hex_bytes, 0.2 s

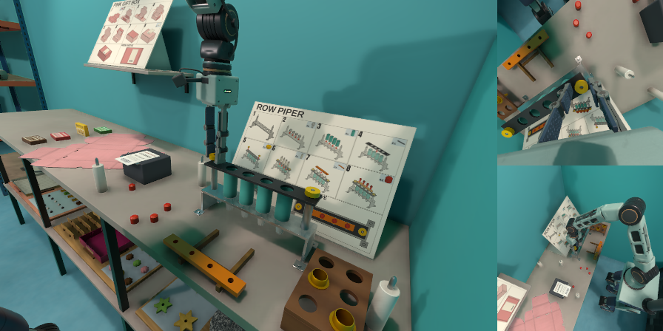R -69 192 532, 0 100 0, -59 1 80, 39. Base. Camera 1165, 3 39 92, 100 -8 0

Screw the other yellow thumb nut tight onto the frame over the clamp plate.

8017FB7FB80A7F9AD0DF7800800800
